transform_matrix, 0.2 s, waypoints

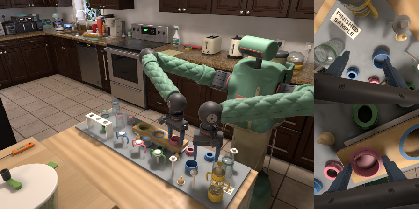R 743 -148 53, 0 0 -100, -18 -98 0, 68. L 839 67 110, 0 0 -100, 49 -87 0, 74. Base. Camera 1521 376 721, -69 -57 -45, -63 78 -1
right matrix: 0.983 -0.182 0.001 0.743 -0.182 -0.983 0.002 -0.148 0.001 -0.002 -1.000 0.053; gripper: 0.068
left matrix: 0.870 0.493 0.005 0.839 0.493 -0.870 0.004 0.067 0.006 -0.001 -1.000 0.110; gripper: 0.074
base: 0.000 0.000 0.000

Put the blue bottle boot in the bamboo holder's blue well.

right matrix: 0.983 -0.183 0.003 0.744 -0.183 -0.983 0.001 -0.149 0.002 -0.001 -1.000 0.057
